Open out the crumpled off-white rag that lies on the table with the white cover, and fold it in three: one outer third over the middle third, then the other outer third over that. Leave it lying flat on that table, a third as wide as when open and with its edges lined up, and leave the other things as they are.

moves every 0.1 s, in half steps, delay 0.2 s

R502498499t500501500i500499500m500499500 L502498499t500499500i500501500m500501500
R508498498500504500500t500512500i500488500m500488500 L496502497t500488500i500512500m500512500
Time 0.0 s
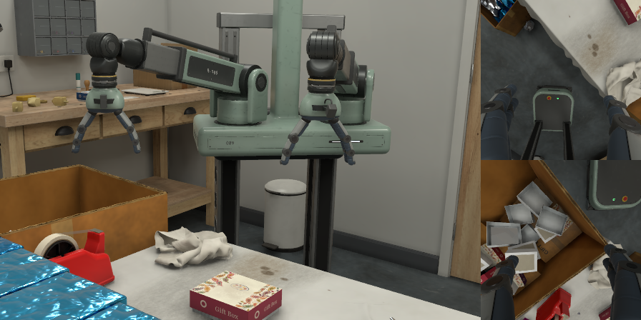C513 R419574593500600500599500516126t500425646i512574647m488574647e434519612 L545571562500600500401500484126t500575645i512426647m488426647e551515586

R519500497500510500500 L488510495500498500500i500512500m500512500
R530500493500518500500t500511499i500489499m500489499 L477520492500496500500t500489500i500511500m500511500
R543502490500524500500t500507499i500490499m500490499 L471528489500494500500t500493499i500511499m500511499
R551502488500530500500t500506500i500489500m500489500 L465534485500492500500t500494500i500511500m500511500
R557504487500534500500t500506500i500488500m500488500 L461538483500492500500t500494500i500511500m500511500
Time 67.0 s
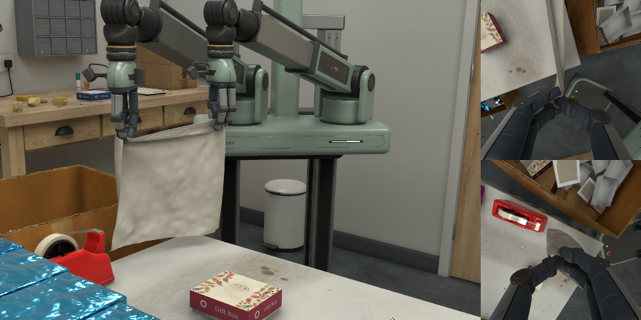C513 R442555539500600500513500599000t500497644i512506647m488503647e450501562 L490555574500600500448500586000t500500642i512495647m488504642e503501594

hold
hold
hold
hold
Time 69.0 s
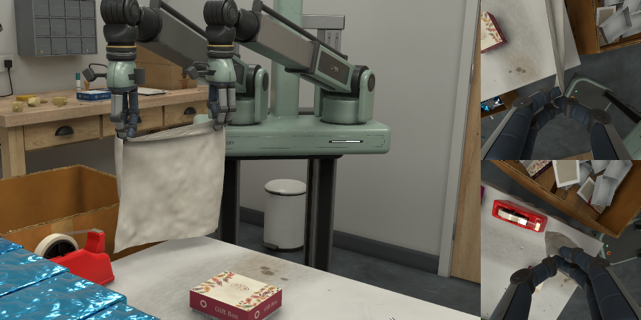C513 R442555539500600500514500599000t500497644i512506647m488503647e451501561 L490555574500600500448500586000t500500642i512495647m488504642e503501594

R526536513500490500500 L527538512
R529546498500492500500 L529548498500496500500
R532554480500492500500 L532556480
R538562461500492500500 L538560461
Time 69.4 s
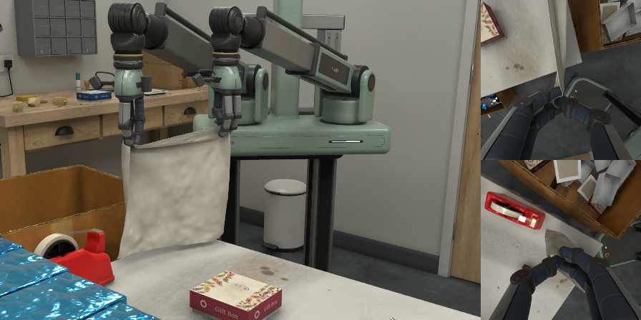C513 R446560541500600500509500600000t500497644i512506647m488503647e453504564 L493560576500600500446500584000t500500642i512495647m488504642e506504596

R543564449498490501500 L543562449
R544562444496490500500 L546562443
R548560442494490501500 L547562440
R547560440492490502500 L547562440
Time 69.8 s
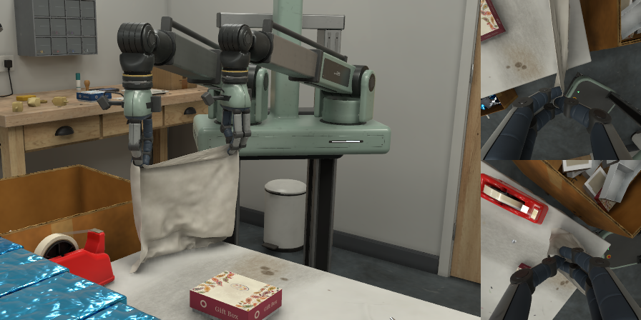C513 R451570535500600500504500600000t500497644i512506647m488503647e458512560 L499570570500600501445500584000t500500642i512495647m488504642e511512592

R547560440492490502500 L547560440
R548562442489490501500 L548560442
R548562442485490501500 L548562442498500501500
R548562442480492502500 L548562442496500502500
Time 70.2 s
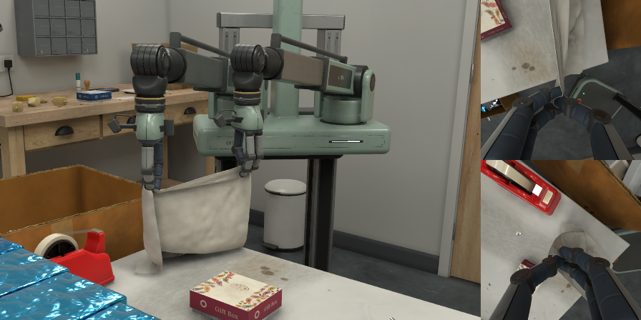C513 R459580525499600496498504600000t500497644i512506647m488503647e464521553 L506580561500600501445499584000t500500642i512495647m488504642e517521583

R546562443479492503500 L547564440
R544564444479492503500 L548564442495500503500
R545564445479492503500 L546564443494500501500
R545564445476492502500i500473484 L546564443489500501500
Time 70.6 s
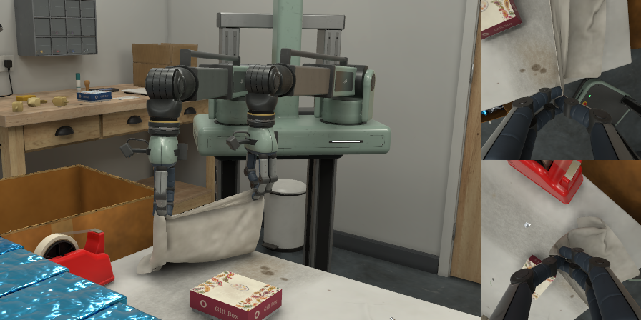C513 R466590515499599487493513599000t500497644i512506647m488503647e471530549 L513590551499600500445500584000t500500642i512495647m488504642e523530575

R545562445476492502500 L544562444487500500500
R543560449476494502500 L545560448485500501500
R537552455479494503500 L539552454487500500500
R527536469485496501500 L527536469488500500500
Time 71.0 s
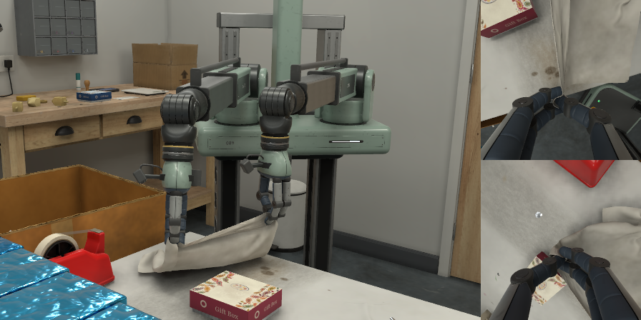C513 R473601506498597475489525596000t500498644i512506647m488503647e477540547 L520601541499600494445504584000t500500642i512495647m488504642e529539569

L514518483
hold
hold
hold
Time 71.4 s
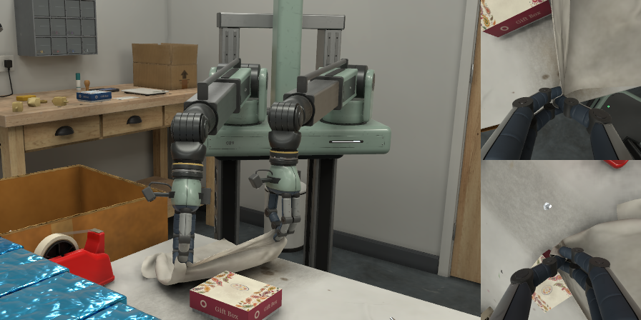C513 R477607501498594467486532594000t500498644i512506647m488503647e481548546 L524607536499599489445509583000t500500642i512495647m488504642e533545567

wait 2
Rt500528480i500474485m500475484
Rt500516489i500485491m500487491
Rt500492499i500506498m500508498
Rt500477502i500519500m500522500
Rt500473503i500522501m500525501
Rt500478502i500518501m500522501
Rt500491500i500507500m500509500
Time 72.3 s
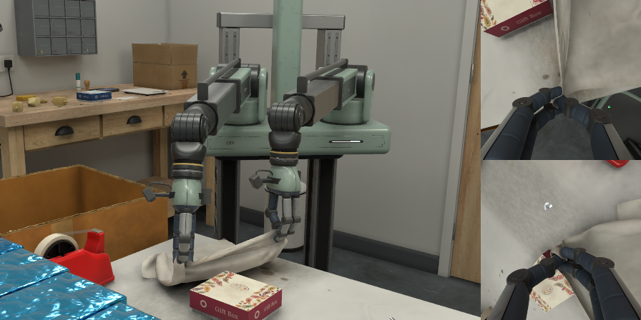C513 R477607501498594467486533593002t500491643i512511646m488509645e481548546 L524607536499599488445509583000t500500642i512495647m488504642e533545567

Rt500499500m500501500
hold
hold
hold
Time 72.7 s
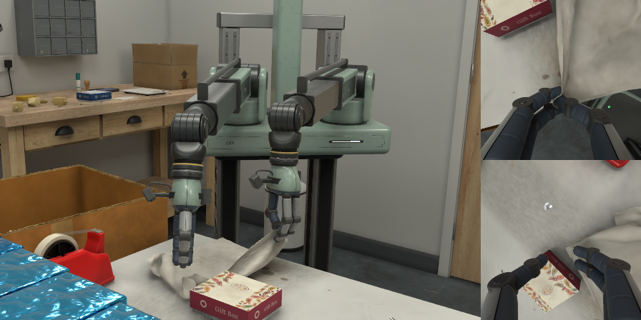C513 R477607501498594467486533593039t500471645i512527647m488528647e481548546 L524607536499599489445509583000t500500642i512495647m488504642e533545567

hold
hold
R497478504502492504500 L501492502496502502500
R494456510504484507500 L499486503495504503500
R489434517505474513500 L499476503491506505500
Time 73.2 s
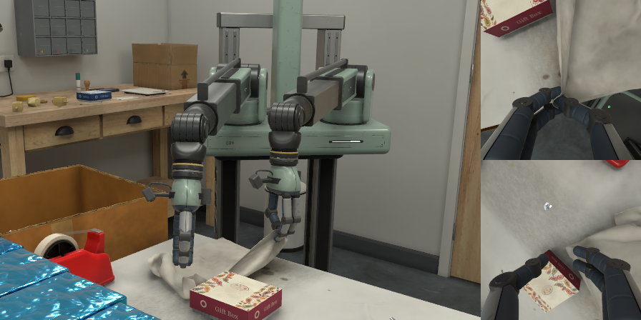C513 R477607501498594467486533593037t500473646i512527647m488526647e481548546 L524607536499599488445509583000t500500642i512495647m488504642e533545567

R489426526506466515500 L496468502491510505500
R489436534504460511500 L495458503493514504500
R491454542502456508500 L496452505496518502500
R491468546500454504500 L496448505497520499500
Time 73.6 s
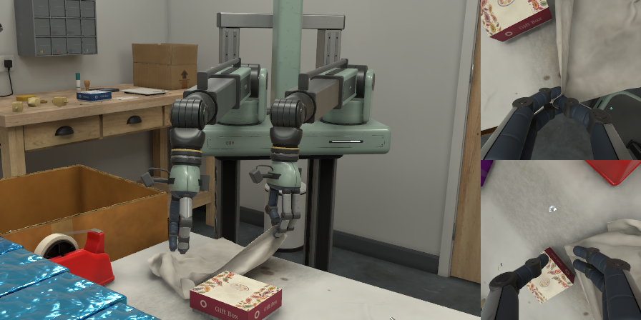C513 R476599503497595469474530592036t500473646i512527647m488526647e481541547 L524604536496599485448511585000t500500642i512495647m488504642e534543569

R493478549500454504500 L496446505499522498500
R495480549502454504500 L496446505499522498500
R493480549502454504500 L494446506501522497500
R494480547501454502500 L494446506501522497500
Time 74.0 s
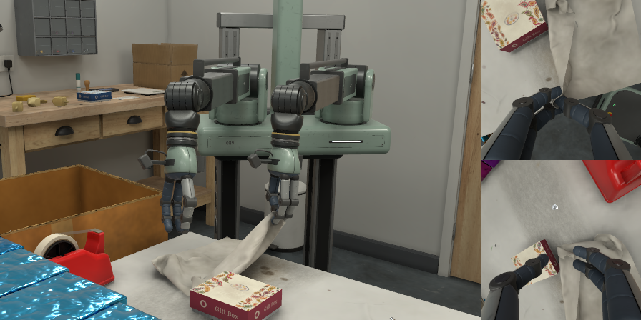C513 R474593510501595469451527583036t500473646i512527647m488526647e477535554 L523597537494598484457512589000t500500642i512496647m488504642e535537571

R494480547501454502500 L494444506501522497500
R493482549501454502500 L496446505501522497500
R493482549501454502500 L496446505500522496500
R496486550498454501500 L497446506500522496500
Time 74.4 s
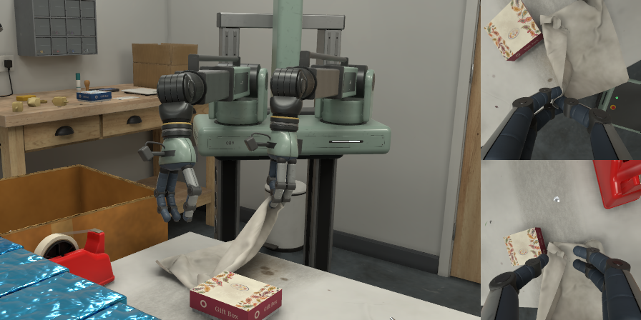C513 R473590518507595471431526568036t500473646i512527647m488526647e473533560 L522588538494599485468513594000t500500642i512496647m488504642e534530571

R497490549493454499500 L495446507498524496500
R497496549490454499500 L495446507498524496500
R500502550487456498500 L493448508498524496500
R502504549485456497500 L493448508498524496500
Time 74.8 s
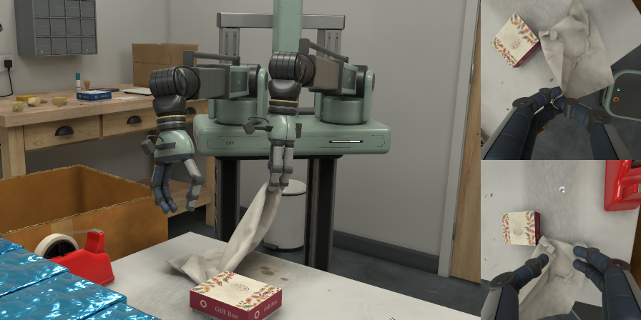C513 R472588525514595473416526548036t500473646i512527647m488526647e470531567 L521580538494599485480513597000t500500642i512496647m488504642e533522571

R501506547484458495500 L496448509498524496500
R501506547484456495500 L496448509497524499500
R501506547484456495500 L495448507497522499500
R501506547484456495500 L495450507496522497500
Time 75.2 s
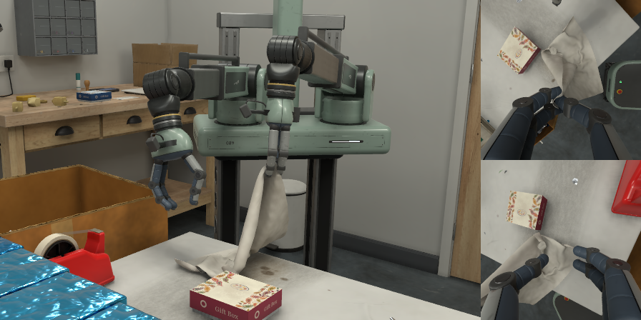C513 R473588533522593470408530524036t500473646i512527647m488526647e466533576 L520572540494599485494515599000t500500642i512496647m488504642e532516572

R503506546484458495500 L495450507498524496500
R501506547484458495500 L495448507498524496500
R503506546484458495500 L494448510498524496500
R503508546482458496500 L493448508496524497500
